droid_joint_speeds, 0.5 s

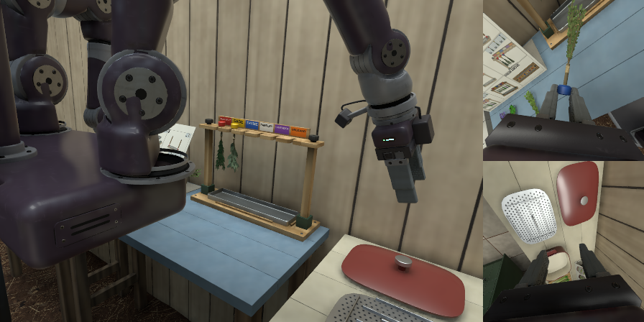R joints 45 3 36 103 -1 12 49, 363 -490 1120, 31 -31 -90, 95 0 32, 60. L joints 12 0 70 117 -7 -42 129, 352 230 981, 58 4 -82, -58 -69 -44, 25. Torso joints 832. Base. Camera -201 -537 1277, 79 56 -26, 59 -81 5

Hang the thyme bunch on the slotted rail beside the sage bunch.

[0.00, 0.00, 0.00, 0.00, 0.00, 0.00, 0.00, 0.36, -0.71, -0.10, -0.07, -0.02, 0.64, -0.12, -1.33, 0.81, 0.000, 0.000, 0.000, 0.000]
